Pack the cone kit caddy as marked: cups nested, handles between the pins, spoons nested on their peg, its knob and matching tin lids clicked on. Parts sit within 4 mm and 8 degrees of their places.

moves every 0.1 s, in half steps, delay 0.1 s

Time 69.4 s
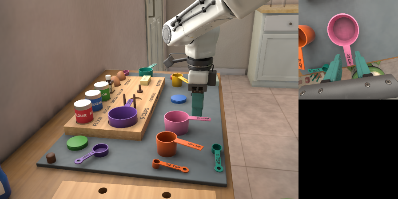C525 R530592423500600500525500597035e551493353

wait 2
R500512500
R500524500499498499500
R500526500
R500522500
R500512500
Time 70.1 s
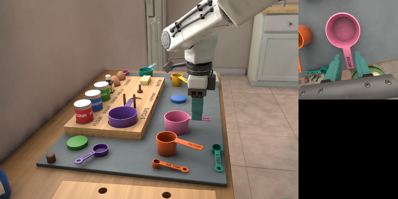C525 R529597423500600500524500597035e550497354

R500504500
hold
R500500500500500500480
hold
hold
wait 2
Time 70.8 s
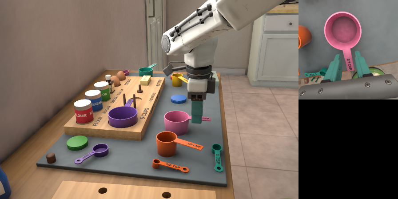C525 R529598423500600500524500597027e550497354

hold
hold
hold
R499490501500498500497
R493474504500494500500
R482462507500484500500
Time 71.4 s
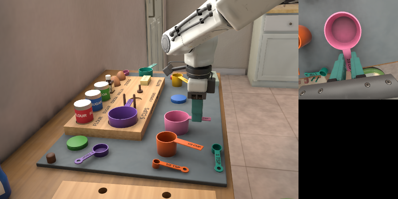C525 R529595423501600500522500598018e550496354

R469458512500474500500
R462456516500466500500e493502502
R458458518500462500500e490508504
R458460518500462500500
R456462519500464500500
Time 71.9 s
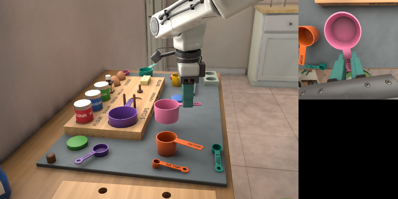C525 R519584427501600500492500600018e547496355

R458464521501464501500
R459466519499462501500
R458472518499462501500
R458482518500462500500
R458490518500462500500
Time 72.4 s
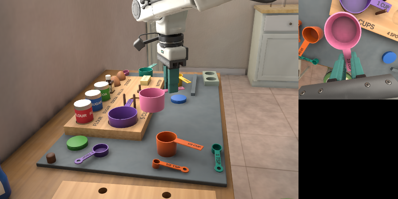C525 R508576432500600500458500591018e540498359

R458494518500464500500
R458496518501464501500
R458498518500462503500
R458500518499462501500
R458502518500464500500
